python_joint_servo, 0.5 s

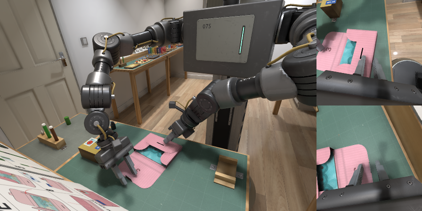R joints 88 17 -122 66 -35 26 -120, 631 -111 821, 0 45 -89, 100 -1 0, 36. L joints 85 7 -120 112 -25 -32 -99, 419 -88 834, 21 -58 -79, -96 1 -27, 22. Torso joints 731. Camera 839 213 1265, -69 -56 -46, -59 80 -8
right.servo_j([1.537, 0.302, -2.130, 1.156, -0.616, 0.453, -2.087])
right.gripper.move(0.036)
left.servo_j([1.476, 0.119, -2.088, 1.949, -0.441, -0.562, -1.730])
left.gripper.move(0.022)
torso.move(0.731)

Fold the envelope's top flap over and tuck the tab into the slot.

right.servo_j([1.533, 0.299, -2.133, 1.146, -0.614, 0.457, -2.091])
right.gripper.move(0.000)
left.servo_j([1.474, 0.116, -2.089, 1.943, -0.445, -0.556, -1.727])
